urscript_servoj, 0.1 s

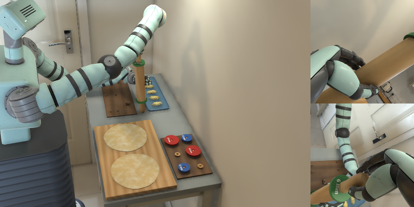R joints 108 15 -38 34 149 -129 -24, 528 57 348, 9 3 -100, -51 86 -2, 25, tips 13 19 104, 18 58 105, 4 56 105. L joints 40 17 -5 69 144 -77 32, 547 70 179, -42 -87 26, -91 42 -7, 39, tips 15 -13 105, 18 -64 105, 3 -64 106. Torso joints 260. Base. Camera 140 -1233 979, 29 78 -56, 94 -33 3
servoj([1.8846, 0.2588, -0.6710, 0.5947, 2.6035, -2.2560, -0.4219]) # right
rq_move(176) # right
set_thumb([0.013, 0.019, 0.104]) # right
set_index([0.018, 0.058, 0.105]) # right
set_middle([0.004, 0.056, 0.105]) # right
servoj([0.6943, 0.3050, -0.0957, 1.2042, 2.5097, -1.3525, 0.5651]) # left
rq_move(133) # left
set_thumb([0.015, -0.013, 0.105]) # left
set_index([0.018, -0.064, 0.105]) # left
set_middle([0.003, -0.064, 0.106]) # left
set_torso([0.260])
set_base([0.000, 0.000, 0.0000])

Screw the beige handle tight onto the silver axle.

servoj([1.8867, 0.2568, -0.6709, 0.5884, 2.6034, -2.2573, -0.4243]) # right
rq_move(181) # right
set_index([0.018, 0.052, 0.105]) # right
servoj([0.6938, 0.3066, -0.0967, 1.2012, 2.5083, -1.3532, 0.5666]) # left
rq_move(180) # left
set_thumb([0.015, -0.038, 0.098]) # left
set_index([0.017, -0.050, 0.102]) # left
set_middle([0.003, -0.055, 0.103]) # left
